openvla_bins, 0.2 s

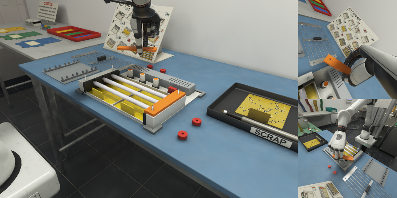R -33 -221 872, 1 85 53, 14 -53 84, 31, tips 22 41 176, 33 93 178, 9 93 178, -14 60 80, -31 60 72. Base. Camera 380, 1 -86 -50

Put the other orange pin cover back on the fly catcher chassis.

103 134 116 130 94 109 30 128 128 128 128 128 128 128 128 128 128 128 128 128 128 128 128 128 128
